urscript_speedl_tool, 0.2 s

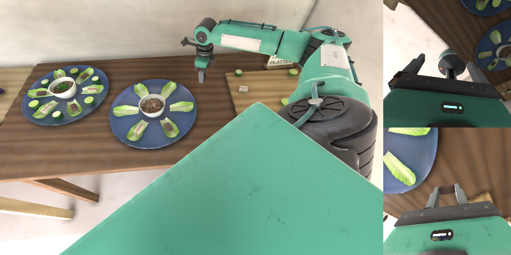R 52 548 618, 0 100 0, 31 0 95, 38. L -512 292 224, 0 100 0, 76 0 64, 110. Head -40 58. Camera 642, 0 85 53, 100 0 0

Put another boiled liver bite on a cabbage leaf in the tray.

speedl(in_tool([0.270, -0.115, 0.001, 0.02, 0.02, 0.21]), a=5) # right
rq_move(170) # right
speedl(in_tool([0.000, 0.000, 0.000, 0.00, 0.00, 0.00]), a=5) # left
rq_move(0) # left
set_head([0.00, 0.00])
